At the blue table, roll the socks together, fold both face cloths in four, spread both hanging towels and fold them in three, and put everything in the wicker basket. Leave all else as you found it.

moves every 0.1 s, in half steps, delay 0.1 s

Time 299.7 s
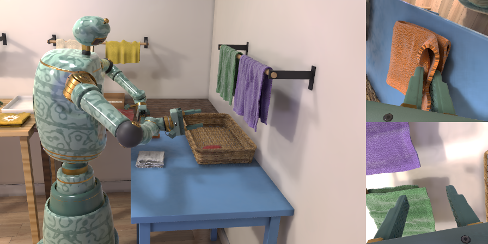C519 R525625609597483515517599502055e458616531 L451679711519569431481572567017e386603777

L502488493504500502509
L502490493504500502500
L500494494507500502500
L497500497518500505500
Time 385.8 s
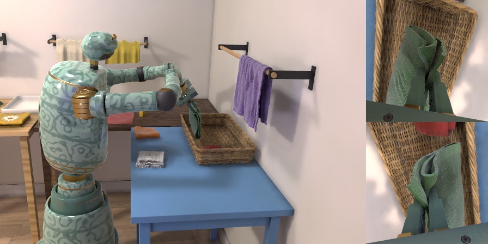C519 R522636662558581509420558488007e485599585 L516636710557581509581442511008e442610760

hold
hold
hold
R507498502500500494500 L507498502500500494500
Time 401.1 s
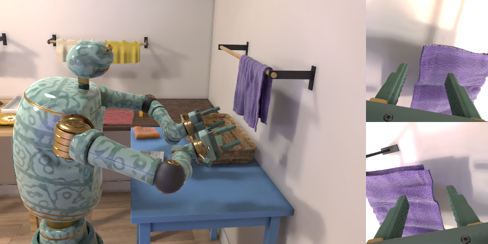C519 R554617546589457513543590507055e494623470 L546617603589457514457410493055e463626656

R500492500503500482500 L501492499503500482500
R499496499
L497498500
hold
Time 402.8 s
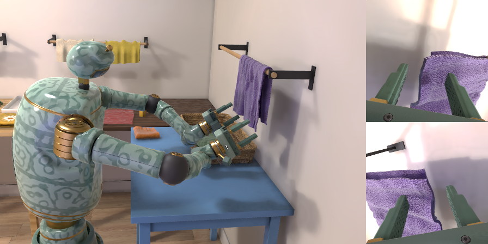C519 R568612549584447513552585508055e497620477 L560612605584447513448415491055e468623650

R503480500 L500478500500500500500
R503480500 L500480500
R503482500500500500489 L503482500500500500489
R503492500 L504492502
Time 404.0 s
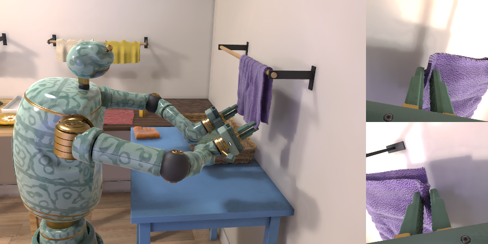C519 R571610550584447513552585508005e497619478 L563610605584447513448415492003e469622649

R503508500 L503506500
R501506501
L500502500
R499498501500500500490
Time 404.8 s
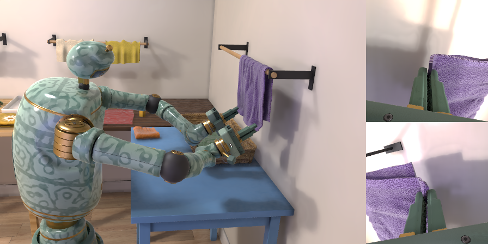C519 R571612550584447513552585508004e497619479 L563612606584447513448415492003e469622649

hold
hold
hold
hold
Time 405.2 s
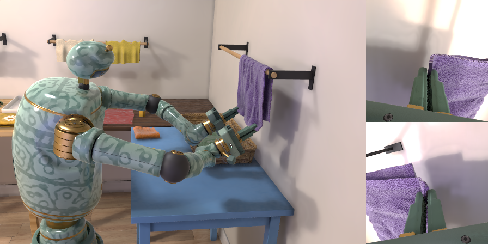C519 R571612550584447513552585508004e497619479 L563612605584447513448415492003e469622648

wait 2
R492498499 L490496498e498492504
R482494497 L482494497
R469490495500500503500e497490481 L468490497500500503500
R458486492e497490476 L456486496
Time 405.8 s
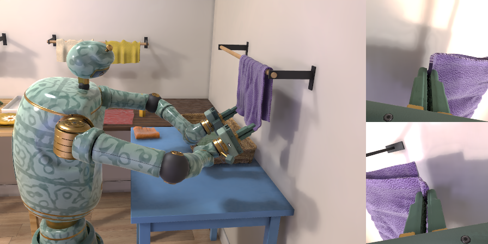C519 R569611549584448513552585508004e497619478 L561611605584448513448415492003e468621649

R451482490500500503500 L448482493
R447482491 L444480491500500500500
R445478490 L442478492500500503500
R445476490499500501500 L442476492e485494522
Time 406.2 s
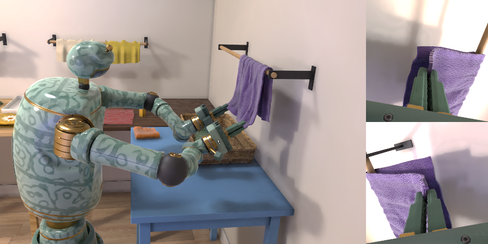C519 R559608547585450513550586508004e496618472 L550608603585449513450414492003e465621655

R447474491498500507500 L445474492500500506500e488490519
R450470491499500511500 L448470493498500510500e489488518
R447464491498500513500 L448464493498500513500
R444456491498500513500e496480480 L445456492498500513500
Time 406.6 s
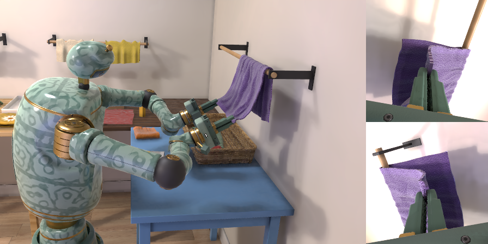C519 R548602545588455514544589507004e495617467 L539602602588455513455411493003e462620659

R445452490498500513500e497478484 L444452491499500514500
R448448490499500514500e498482491 L447448491498498515500
R451446490499500514500e500484497 L451446493496498514500
R454444490498500515500e501482501 L456444493498500513500
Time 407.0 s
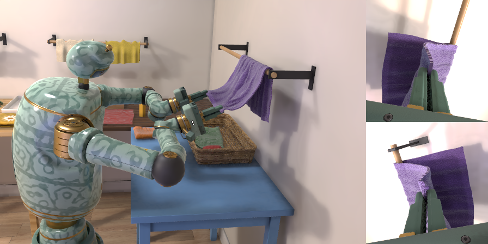C519 R536591543593466515534594506004e494612463 L527591600593466515466406495003e460616662

R461446492497500518500e504480507 L463444495497500518500
R465446494496500522500 L466444495496500522500
R469442492496500525500 L468442494496500525500
R469438492496500525500 L469440495497500527500e526468469
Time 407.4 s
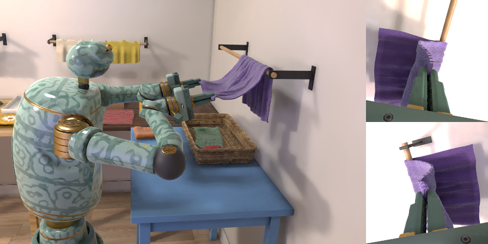C519 R529581541597479515521598503004e494609464 L520580599596478515478402497003e462612661

R472438493497500527500 L472440495497500527500e528460465
R473440494497500527500 L475440496496500525500e525452462
R476440494497500527500e504436531 L478438496497500527500e518434466
R478440496496500525500e490404506 L479440494497500527500e498406486
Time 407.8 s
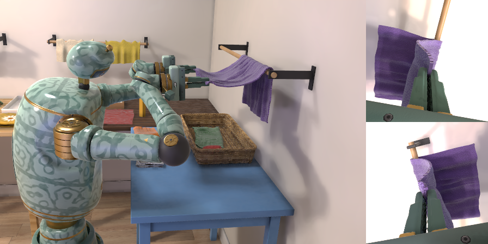C519 R523566539599500515500600500004e497599473 L514566598599500515500400500003e468600652

R480442496495500528500e471380485 L481442493497500530500e474378501
R482440495495500531500 L482440495495500531500
R481438493495500534500e453388483 L483440496495500531500e450384501
R485438495495498534500e452404491 L486440496497500532500e455400492
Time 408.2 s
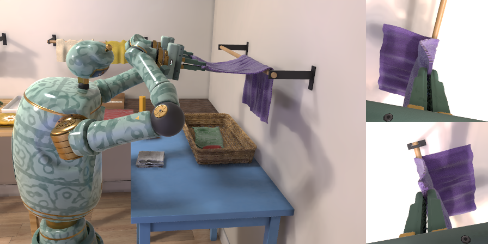C519 R520555539597518515483598497004e492581471 L511555597597518515518402503003e464582652

R486442493497498532500 L485442498495500534500e463418482
R486452496495498531500 L488450495494502532500e466432480
R489464496495500531500e459440505 L490464495495500531500e464438481
R490478498495500528500 L490478498495500528500e471454483
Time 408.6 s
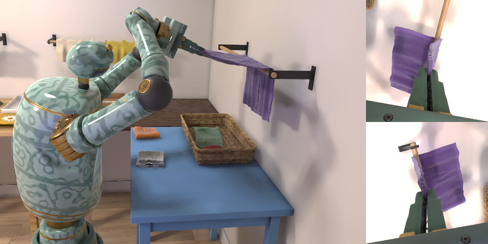C519 R518543538589543513457590493004e481560472 L508543596589543514543410507003e454560647

R492486497499500517500 L493488498497500518500
L497496500
hold
R500500500499500501500
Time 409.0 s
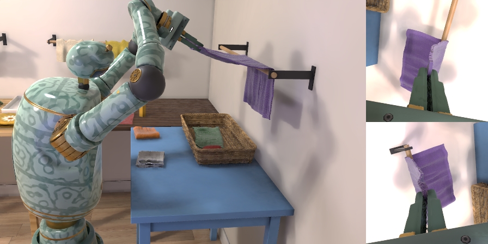C519 R517542537586550513451587493004e479557472 L508542596585550514550414508003e451557646

hold
hold
hold
B497500500
B489499500
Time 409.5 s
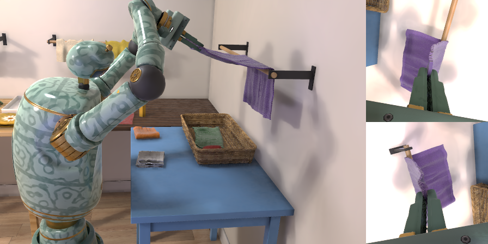C519 R517542537586550513450587492004e479556472 L508542596585550514550413508003e452557646

B476498499
B463497499
B452496499
B444496499
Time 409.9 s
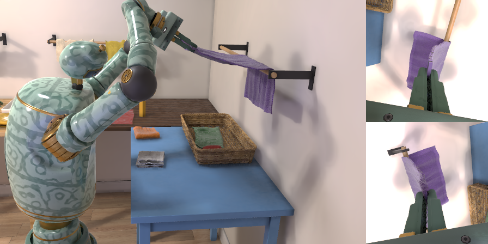C519 R506542534585550513450586492004e465556469 L497542593585550513550414508003e438557642

B438495499
B435495499
B435495499
B437496499
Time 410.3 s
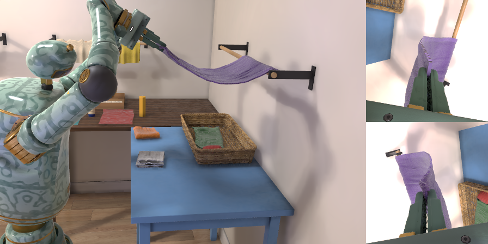C519 R480541528586550512450587493004e438556462 L471541587586550513550413507003e412557636

B442496499
B451496499
L506502500 B459496499
B471498499
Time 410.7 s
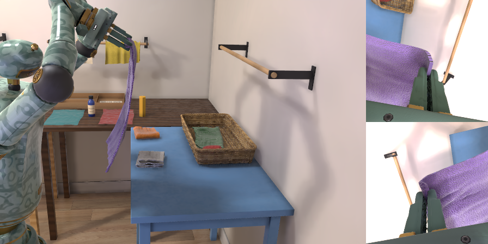C519 R459541523586550512451587493004e421556458 L450541582586550513549413507003e395557632

B484499500
hold
hold
hold
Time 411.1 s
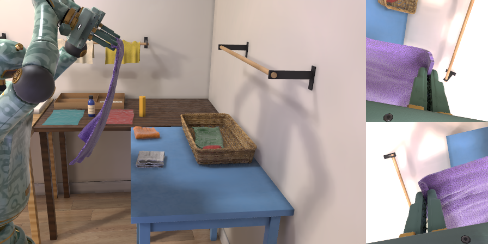C519 R451541521586550512451587493004e413556456 L442541580586550513549413507003e387557630

hold
hold
hold
hold
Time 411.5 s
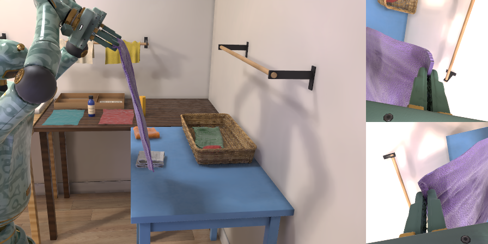C519 R452541521586550512450587493004e413556456 L443541580586550513550413507003e387557630

hold
hold
hold
hold
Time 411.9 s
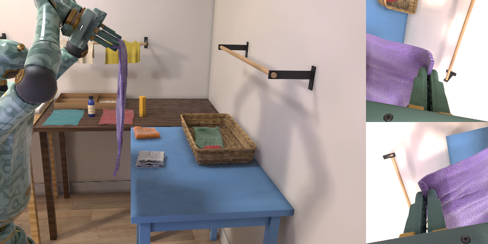C519 R452542521586550512450587493004e413556456 L443542580586550513550413507003e388557630

hold
hold
hold
hold
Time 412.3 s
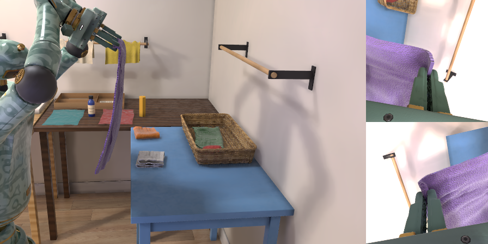C519 R452542521586550512450587493004e413556456 L443542580586550513550414507003e388557630

hold
hold
hold
hold
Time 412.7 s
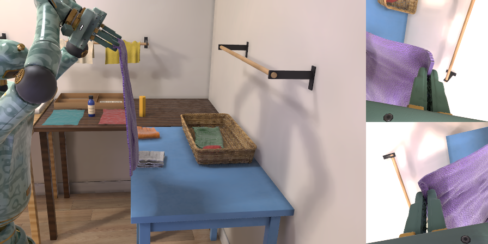C519 R452542521586550512450587493004e413556456 L443542580586550513550413507003e388557630

hold
hold
hold
hold
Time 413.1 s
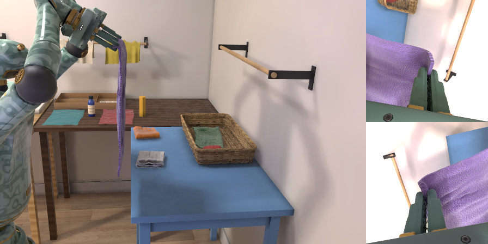C519 R452542521586550512450587493004e413556456 L443542580586550513550414507003e388557630

hold
hold
hold
hold
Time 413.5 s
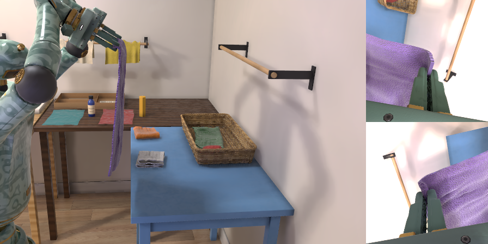C519 R452542521586550512450587493004e413556456 L443542580586550513550413507003e388557630

hold
hold
hold
hold
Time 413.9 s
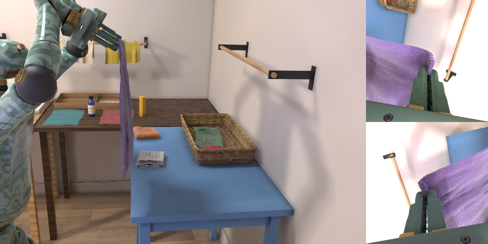C519 R452542521586550512450587493004e413556456 L443542580586550513550413507003e388557630

hold
hold
R497508500500500503500 L497508500500500503500
R499520499500500506500 L497520500498500504500
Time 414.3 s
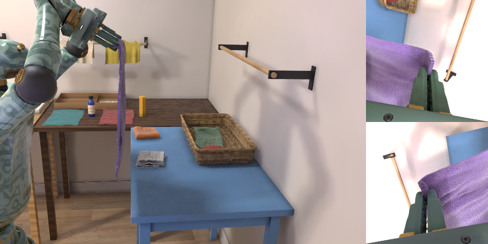C519 R452542521586550512450587493004e413556456 L443542580586550513550413507003e388557630

R500536500500500506500 L499536501500500506500
R501550499500500506500 L500550500500500506500
R501564499498500507500 L500564500498500507500
R499574499498498507500 L499576501498500507500
